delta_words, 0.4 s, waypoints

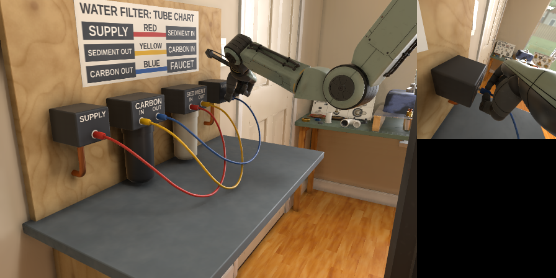R 85 210 1200, -23 91 34, 53 -18 83, 1, tips 22 41 128, 24 68 131, 8 55 75, -13 52 67. Base. Camera 1251, 0 29 96, 100 0 0

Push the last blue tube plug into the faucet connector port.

R left 14 away 7 tipleft 1 close 1t504519490i504483489m500500500r500500500 B500500500
